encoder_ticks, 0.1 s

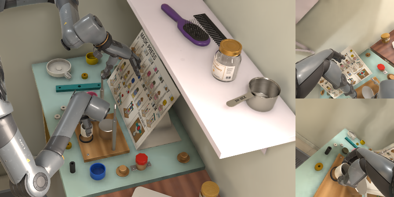R joints 11 37 -43 119 57 -69 -37, 393 -35 72, -1 0 -100, 0 100 0, 38, tips 17 18 123, 26 72 125, 6 73 125, -14 43 56. L joints 77 36 -69 119 48 -97 93, 512 -63 340, 0 0 -100, -100 0 0, 96, tips 17 13 122, 29 -106 123, 6 -107 125, -18 -107 121. Torso joints 712. Base. Camera 138 -1202 1350, 29 67 -68, 94 -32 8
2178,2464,1561,3405,2696,1259,1622,38,17,18,123,26,72,125,6,73,125,-14,43,56,2923,2457,1265,3398,2591,946,3107,96,17,13,122,29,-106,123,6,-107,125,-18,-107,121,712,0,0,2048

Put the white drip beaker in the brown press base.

2179,2453,1548,3385,2688,1273,1611,24,18,30,122,25,65,124,6,68,123,-13,43,56,2923,2457,1266,3399,2592,946,3107,96,17,13,122,29,-106,123,6,-107,125,-18,-107,121,712,0,0,2048
